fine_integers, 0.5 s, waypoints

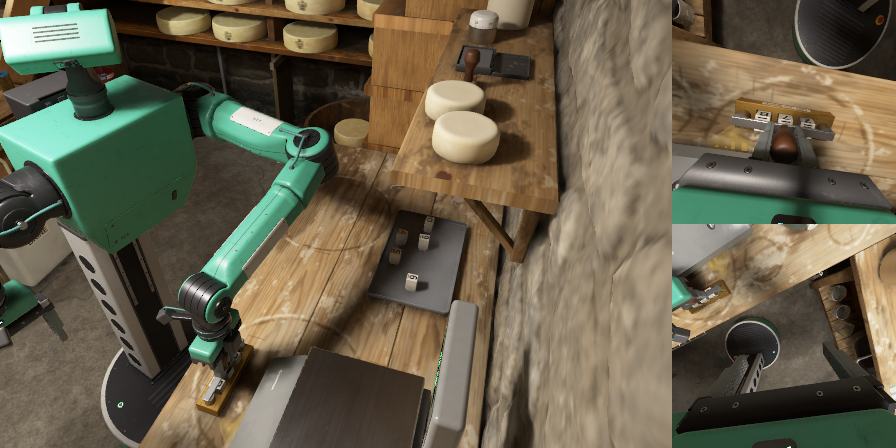R 377 -407 292, 0 0 -100, 0 -100 0, 110. L 497 -157 59, -1 0 -100, -26 97 0, 29. Base. Camera 985 -477 908, -42 63 -66, 83 55 0
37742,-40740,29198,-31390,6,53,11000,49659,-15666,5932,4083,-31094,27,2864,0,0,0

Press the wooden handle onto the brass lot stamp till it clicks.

37630,-40678,29265,-31407,2,17,11000,49620,-15647,6544,4101,-31133,43,22,0,1,1
